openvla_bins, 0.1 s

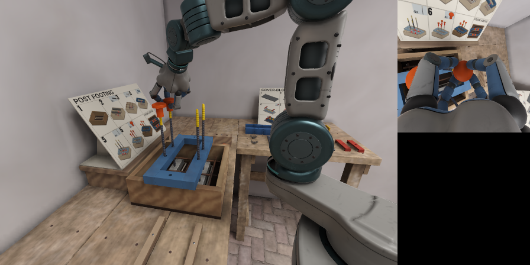R -110 -121 663, -29 47 84, 88 -22 42, 40, tips 0 -29 156, 21 0 155, 0 30 157, -24 0 154. Base. Camera 470, -3 -93 -37

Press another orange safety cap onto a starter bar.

128 124 127 128 128 128 36 128 114 134 145 128 137 128 147 138 112 128 137 128 128 128
